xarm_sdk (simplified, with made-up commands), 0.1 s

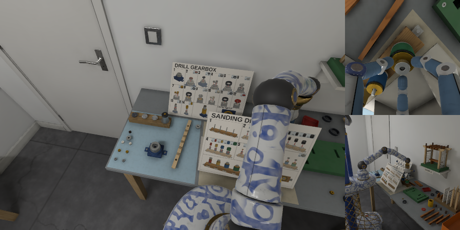R 579 -232 112, 0 0 -100, -97 -22 0, 35, tips 0 -25 146, 22 12 146, -22 13 146. Base. Camera 14 166 781, 61 13 -78, 20 -98 0
arm.set_servo_cartesian([579.4, -232.2, 111.7, 179.9, -0.2, -77.1])
arm.set_gripper_position(207)
arm.move_thumb(0.0, -25.4, 146.0)
arm.move_index(22.0, 12.4, 146.4)
arm.move_middle(-21.8, 12.9, 146.4)
base.move(0.0, 0.0, 0.0)

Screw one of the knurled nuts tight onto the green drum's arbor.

arm.set_servo_cartesian([579.5, -232.2, 112.5, 179.9, -0.2, -47.2])
arm.move_thumb(0.0, -25.2, 145.9)
arm.move_index(22.0, 12.2, 146.5)
arm.move_middle(-21.6, 12.2, 146.5)
